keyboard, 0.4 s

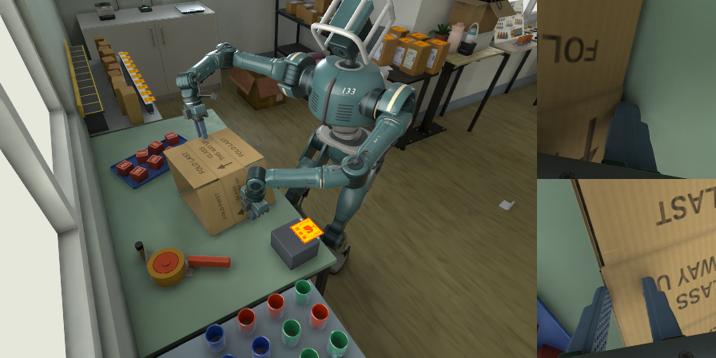R -249 698 1044, 19 94 -26, 56 -33 -76, 31. L -44 866 773, -8 99 12, 60 14 -79, 0. Base. Camera 880, 1 66 75, 100 -1 0

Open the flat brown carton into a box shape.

R> a15 r11 s27 q3 x1 L> a16 r1 w5 i7 q4 j6
